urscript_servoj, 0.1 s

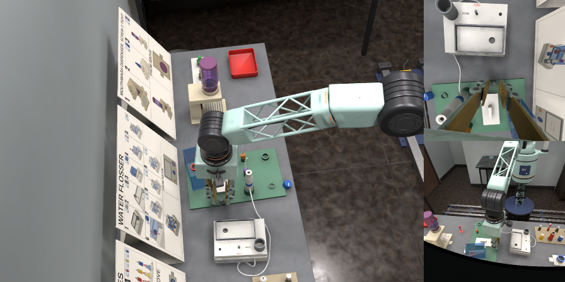R joints 11 79 34 0 67 -91, 1107 -218 46, 0 0 -100, 98 -17 0, 30. Torso joints 216. Camera 1123 667 1546, 0 -59 -81, -99 9 -6
servoj([0.1985, 1.3785, 0.5891, -0.0040, 1.1696, -1.5937])
rq_move(211)
set_torso([0.216])

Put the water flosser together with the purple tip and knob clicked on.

rq_move(255)
